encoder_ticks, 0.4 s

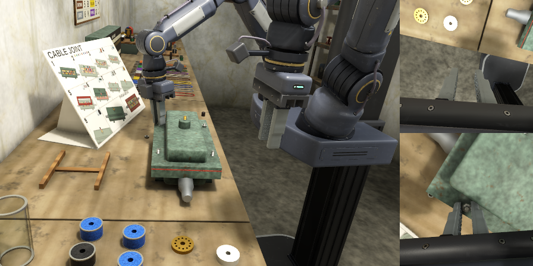R joints -34 64 -22 68 6 64 166, 528 8 87, -14 2 -99, -54 84 9, 14. L joints 12 12 -17 96 -15 62 -22, 392 434 216, 1 0 -100, 0 -100 0, 26. Torso joints 587. Base. Camera 655 908 427, -25 -89 -38, -97 24 9
1661,2773,1794,2827,2118,2781,3939,14,2181,2190,1852,3145,1872,2759,1796,26,587,0,0,2048

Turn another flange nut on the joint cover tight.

1648,2779,1769,2821,2142,2786,3959,28,2180,2188,1852,3144,1872,2761,1796,26,586,0,0,2048
